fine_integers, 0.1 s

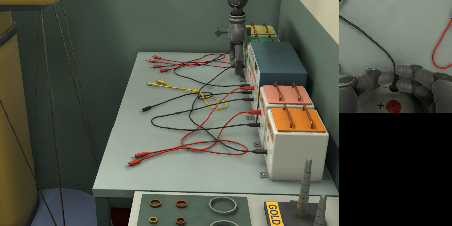R 783 95 32, 6 -1 -100, -2 100 -1, 1, tips 0 -13 159, 15 8 160, -15 12 160. Base. Camera 604 -1704 682, -4 90 -43, 100 5 0
78297,9532,3247,-382,30861,-107,131,0,-1340,15852,1517,846,15992,-1517,1236,16035,0,0,0

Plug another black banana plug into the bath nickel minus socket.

78426,9511,3451,-372,30827,-110,1955,0,-2302,15947,1517,2164,16033,-1517,2096,16030,-14,-2,-1
